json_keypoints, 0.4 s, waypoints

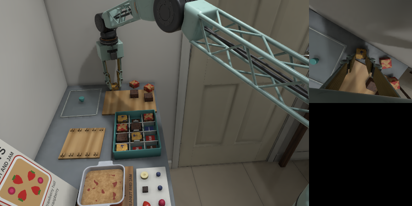R 663 -875 46, 0 0 -100, -93 -36 0, 42. Camera 534 184 677, -7 -80 -59, -100 9 0
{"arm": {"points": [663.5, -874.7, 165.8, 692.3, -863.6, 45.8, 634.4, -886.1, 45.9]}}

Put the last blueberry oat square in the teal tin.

{"arm": {"points": [662.8, -875.2, 184.0, 690.9, -864.1, 64.0, 635.0, -885.8, 63.9]}}
